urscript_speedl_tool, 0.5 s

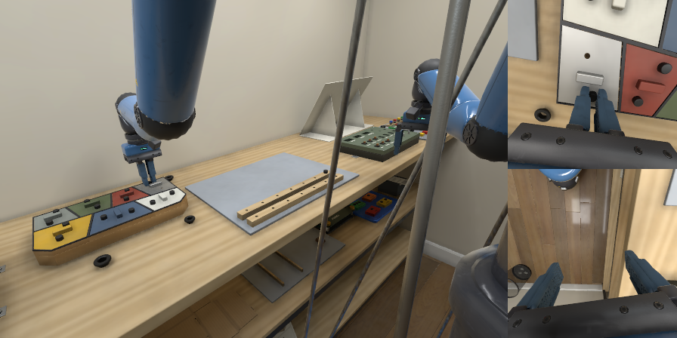R 471 276 731, 0 100 0, -78 0 62, 94. L -343 308 717, 0 100 0, -78 0 -63, 13. Base. Camera 364, -2 38 93, 100 6 0

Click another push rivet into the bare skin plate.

speedl(in_tool([0.000, 0.000, 0.000, 0.00, 0.00, 0.00]), a=5) # right
rq_move(0) # right
speedl(in_tool([-0.001, 0.000, 0.000, 0.00, 0.00, -0.01]), a=5) # left
rq_move(180) # left
set_base([0.000, 0.000, 0.000])
